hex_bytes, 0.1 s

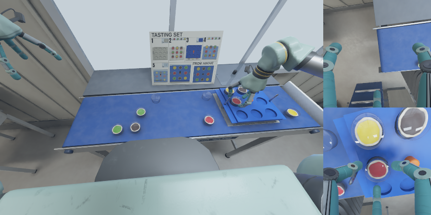R 394 423 357, 1 100 0, 79 -1 -61, 64, tips 0 -41 147, 35 20 146, -34 19 146. L -495 237 383, 0 100 0, 89 0 47, 142, tips 0 82 147, 71 -41 147, -71 -41 147. Base. Camera 508, 0 81 58, 100 0 0

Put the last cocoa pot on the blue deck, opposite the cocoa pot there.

75477D77A800800800756800800800800800800800800800800800800800800800000800800800800800800800800800800800800
